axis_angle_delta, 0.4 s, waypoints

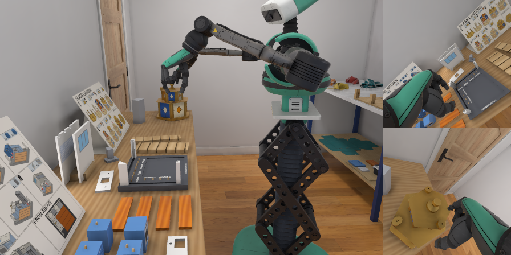R 601 -423 214, 1 0 -100, 78 -63 1, 56, tips 16 0 125, 15 97 126, 6 44 74, -10 40 66, -22 40 59. L 398 447 333, -1 0 -100, -99 -15 1, 19, tips 15 -23 124, 15 -70 125, 7 -44 74, -10 -40 66, -21 -39 59. Base. Camera 117 1422 513, 22 -93 -30, -98 -22 -2

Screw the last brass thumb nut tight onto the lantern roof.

right position: 0.0 0.0 -0.4; gripper: 3.1; thumb: 0.0 2.1 0.0; index: 0.0 -1.5 -0.1; middle: 0.0 0.0 0.1; ring: 0.0 0.0 0.0; little: 0.0 0.0 0.0
left gripper: 1.9; thumb: 0.0 0.0 0.0; index: 0.0 0.1 0.0; middle: 0.0 0.0 0.0; ring: 0.0 0.0 0.0; little: 0.0 0.0 0.0
base: 0.0 0.0 0.0
